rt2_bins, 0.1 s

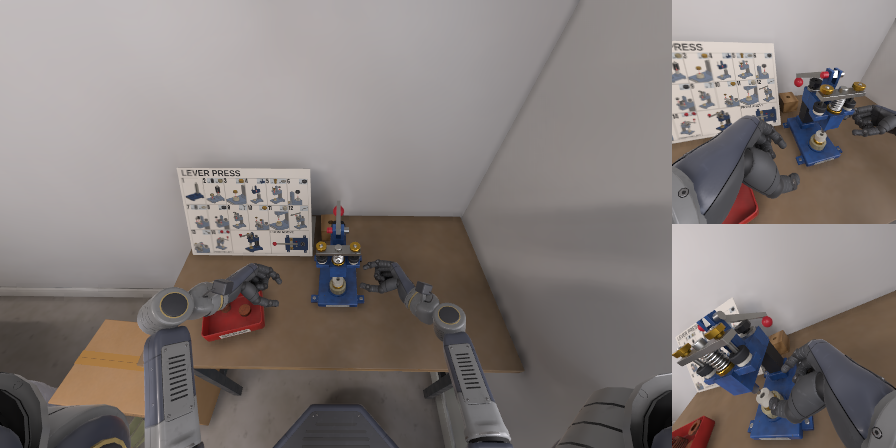R 472 -84 119, 21 90 -39, 97 -23 0, 26, tips 15 18 124, 15 75 126, 7 44 74, -10 40 66, -22 40 59. L 400 148 172, -1 -64 -77, -100 0 0, 27, tips 15 -18 125, 15 -75 125, 7 -44 74, -10 -41 66, -21 -39 60. Base. Head 0 49. Camera 110 0 752, 66 0 -75, 0 -100 0

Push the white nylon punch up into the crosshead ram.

0 127 134 120 124 129 129 184 128 128 128 128 128 128 128 128 128 128 128 128 128 128 128 128 128 128 128 128 128 184 128 128 128 128 128 128 128 128 128 128 128 128 128 128 128 128 128 128 128 128
